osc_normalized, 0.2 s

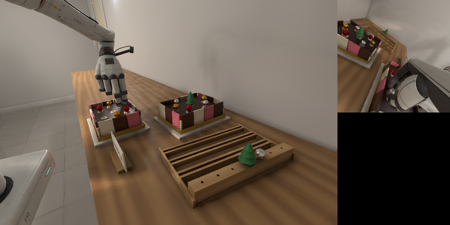R 449 308 889, -3 -4 -100, 2 -100 3, 18, tips 21 45 177, 34 83 178, 9 85 179, -14 61 80, -31 60 72. Camera 438 -406 1121, 27 87 -41, 94 -33 -6

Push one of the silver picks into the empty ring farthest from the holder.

[0.002, 0.001, 0.043, -0.004, 0.001, 0.000, 0.64, 0.000, -0.026, 0.000, 0.000, 0.035, 0.000, 0.000, 0.033, -0.003, 0.003, -0.007, 0.016, 0.001, -0.008, 0.009]
